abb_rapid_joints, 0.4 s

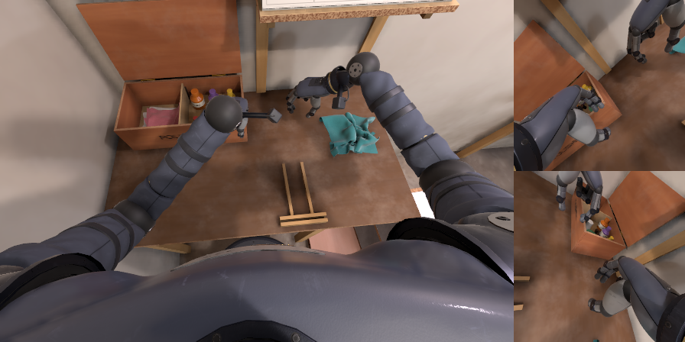R joints 32 37 -31 90 69 -69 -36, 555 -194 141, 1 4 -100, 51 86 4, 40, tips 15 19 125, 24 74 125, 6 74 125, -10 40 66, -22 39 59. L joints 27 9 -47 110 1 -92 42, 497 0 166, 4 -1 -100, -99 13 -4, 40, tips 15 -19 124, 23 -74 126, 6 -75 125, -10 -40 66, -21 -39 59. Torso joints 804. Base. Head -6 66. Camera 110 -6 692, 41 -4 -91, -10 -100 0
T_ROB_R: MoveAbsJ [31.8,37.0,-30.7,90.4,69.3,-69.0,-36.3], vmax, fine, tool0;
T_ROB_R: g_MoveTo 39.9;
T_ROB_R: Set_thumb [14.9,19.3,124.5];
T_ROB_R: Set_index [23.7,74.2,125.1];
T_ROB_R: Set_middle [6.5,74.1,125.5];
T_ROB_R: Set_ring [-9.8,40.2,65.9];
T_ROB_R: Set_little [-21.7,39.1,59.2];
T_ROB_L: MoveAbsJ [26.9,8.7,-47.0,109.9,0.6,-91.8,41.8], vmax, fine, tool0;
T_ROB_L: g_MoveTo 40.1;
T_ROB_L: Set_thumb [15.2,-19.3,124.4];
T_ROB_L: Set_index [23.3,-74.2,125.5];
T_ROB_L: Set_middle [6.4,-74.6,125.2];
T_ROB_L: Set_ring [-10.2,-40.4,65.7];
T_ROB_L: Set_little [-21.3,-38.8,59.3];
Set_torso [803.9];
Set_base [0.0,0.0,0.0];
Set_head [-5.7,65.8];

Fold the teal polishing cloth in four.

T_ROB_R: MoveAbsJ [31.6,37.2,-30.6,90.6,69.4,-68.9,-36.4], vmax, fine, tool0;
T_ROB_R: g_MoveTo 40.1;
T_ROB_R: Set_thumb [15.0,19.0,124.5];
T_ROB_R: Set_index [23.7,74.3,125.0];
T_ROB_R: Set_middle [6.5,74.2,125.4];
T_ROB_R: Set_ring [-9.9,40.2,65.5];
T_ROB_R: Set_little [-21.5,39.1,59.2];
T_ROB_L: MoveAbsJ [27.0,8.4,-47.2,109.8,0.4,-91.8,41.9], vmax, fine, tool0;
T_ROB_L: g_MoveTo 40.3;
T_ROB_L: Set_thumb [15.3,-19.1,124.4];
T_ROB_L: Set_index [23.3,-74.3,125.5];
T_ROB_L: Set_middle [6.3,-74.6,125.2];
T_ROB_L: Set_ring [-10.3,-40.2,66.0];
T_ROB_L: Set_little [-21.0,-38.8,58.5];
Set_base [-0.2,0.0,-4.3];
